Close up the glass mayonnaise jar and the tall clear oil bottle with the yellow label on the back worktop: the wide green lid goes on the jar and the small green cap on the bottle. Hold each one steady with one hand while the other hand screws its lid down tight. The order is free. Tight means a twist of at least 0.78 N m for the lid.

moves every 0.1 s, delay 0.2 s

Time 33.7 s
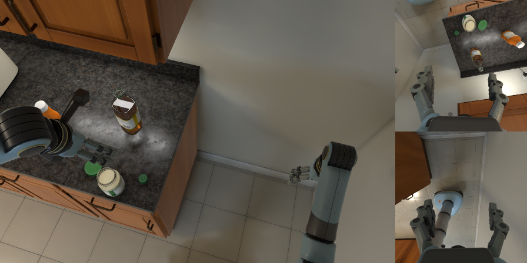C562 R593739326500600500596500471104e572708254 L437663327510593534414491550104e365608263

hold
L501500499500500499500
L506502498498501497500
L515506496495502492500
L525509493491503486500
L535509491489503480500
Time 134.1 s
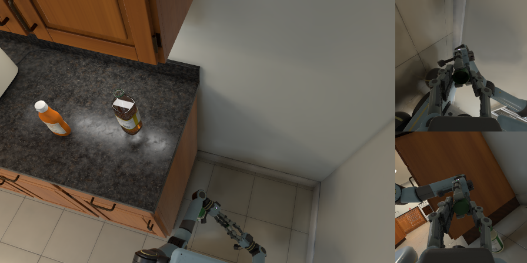C562 R545933329428466561542548577035e570896240 L544934328572534439541409497037e475889294

L500499500500500500540
L500499500500500500531
hold
hold
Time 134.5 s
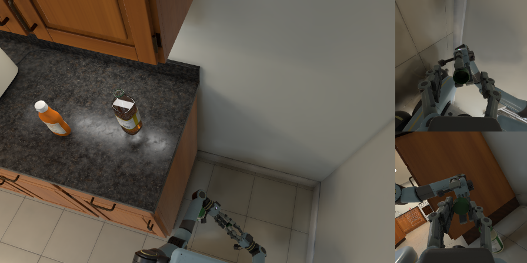C562 R545933329428466561542548577035e570896240 L544934328571535439541409497087e475889294

L500500499
hold
hold
hold
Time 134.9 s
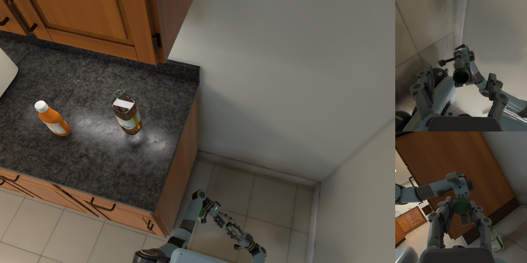C562 R545933329428466561542548577035e570896240 L544934328571535439542409497104e475889294

R505502496
R510504492
R516508489498500498500 L500500501
R520510489496500494500 L498501502500499502500
R522512493493501488500 L494506504500498507500
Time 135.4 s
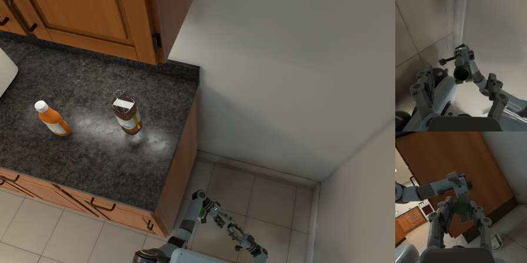C562 R548934327428466561542548577035e572896239 L544935328571535439541409497104e475889293

R521512498491501484500 L490511507500496513500
R520512501491502481500 L486517512500493520500
R519512502492502478500 L481522516500490525500
R518511502493502476500 L478525518500487527500
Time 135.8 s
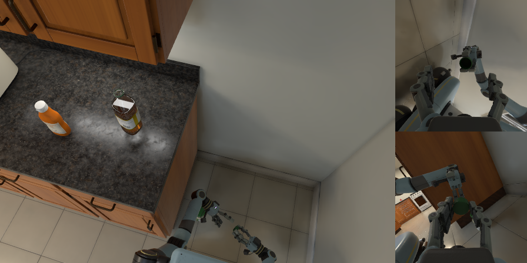C562 R557940324424486564552548571035e577896232 L541938330568544442553415499104e474889293

R518510502494501474500 L477526518500484528500
R520510501496500473500 L477526518500481528500
R520510500498499472500 L475527518500479528500
R520510500499497471500 L474527519501477528500
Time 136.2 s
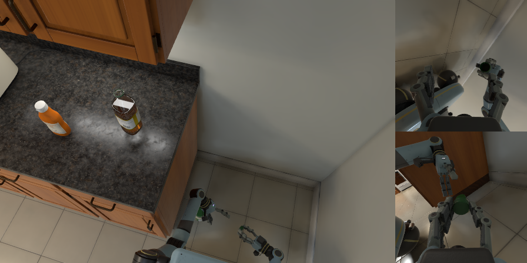C562 R564944325427519565567533566035e582894224 L532948337556568453581442512104e473890293

R519510500499496470500 L473527519502476527500
R518510500498494470500 L472526519503475526500
R517510499497493471500 L470527518504474525500
R516509499495494474500 L469526518505473524500
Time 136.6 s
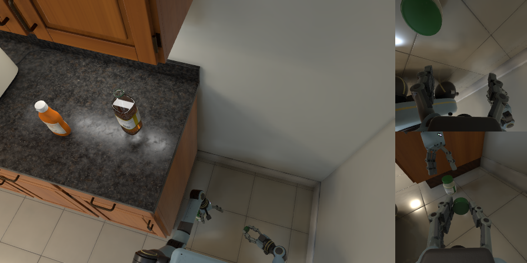C562 R573949325438549561572504569035e585893219 L521960345537588470589476539104e473890291

R514508499494495477500 L469525517507473522500
R510505499495496483500 L472522516509473519500
R507503499496498489500 L475520514510475517500
R503502500498499495500 L482515510509480512500
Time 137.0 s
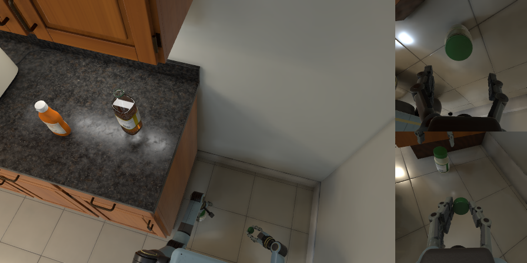C562 R579952325455572553564485575035e583893220 L509970352514598487572499569104e473890290

R501500500499500498500 L489509507507487507500
L495504503504493503500
hold
L500500499
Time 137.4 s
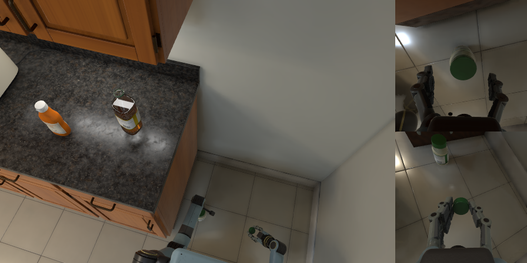C562 R580953325460577550562483577035e582894221 L502976356501600500553500585104e473891288

hold
R500500500 L500500500
L501503500
L502508501
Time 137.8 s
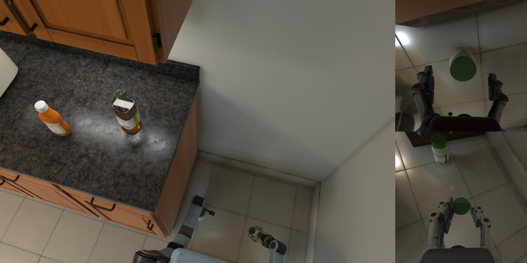C562 R580953325460577550562483576035e582894221 L502976356500600500552499586104e474891288

L503515501
L503520501
L502522500
L501519501
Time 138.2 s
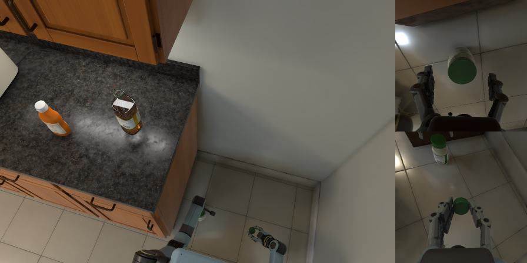C562 R580953325460577550562483576035e582894221 L503981356500600500552500586104e474890290

L500513500500500500500
L500507500
hold
hold
